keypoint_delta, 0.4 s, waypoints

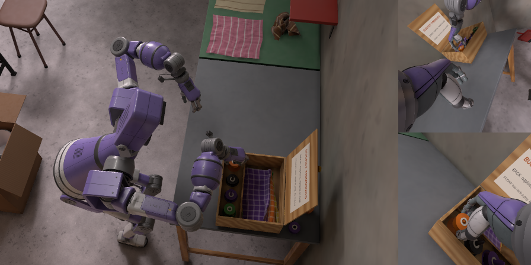R 140 1692 809, 0 100 0, 99 0 16, 44, tips 15 17 124, 24 76 125, 6 75 125, -10 44 55. L -54 1633 1063, 0 100 0, -70 0 71, 49, tips 15 -14 124, 24 -79 126, 6 -79 125, -10 -40 66. Base. Camera 2583, -1 87 49, 100 1 0

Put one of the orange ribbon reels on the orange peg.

R500500500495500498505500502t500498500i500503500m500503500r500499502 L500500500502500496498500504t500500500i500500500m500500500r500500499 B500500500
